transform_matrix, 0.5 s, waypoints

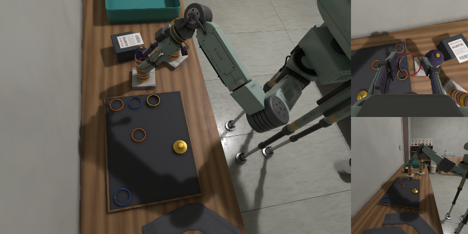R 828 -125 234, 65 -7 -76, -18 -98 -7, 58. Base. Camera 881 383 841, -17 -39 -91, -98 20 9
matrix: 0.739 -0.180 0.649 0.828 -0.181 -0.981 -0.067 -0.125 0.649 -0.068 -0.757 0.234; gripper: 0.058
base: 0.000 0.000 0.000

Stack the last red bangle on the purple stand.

matrix: 0.697 -0.343 0.630 0.837 -0.291 -0.938 -0.189 -0.197 0.655 -0.051 -0.754 0.262; gripper: 0.057
